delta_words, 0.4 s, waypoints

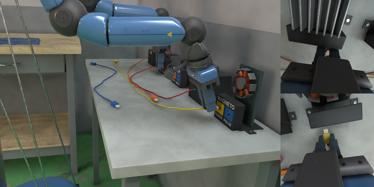R 213 273 714, 34 94 8, 24 0 -97, 16. L 105 277 1225, 5 100 1, 25 0 -97, 16. Base. Camera 1162, 1 33 95, 100 -4 0

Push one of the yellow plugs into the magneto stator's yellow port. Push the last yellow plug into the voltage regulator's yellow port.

R right 4 down 1 away 1 tipaway 0 close 16 L left 5 down 1 near 2 tipleft 1 close 16 B500500500
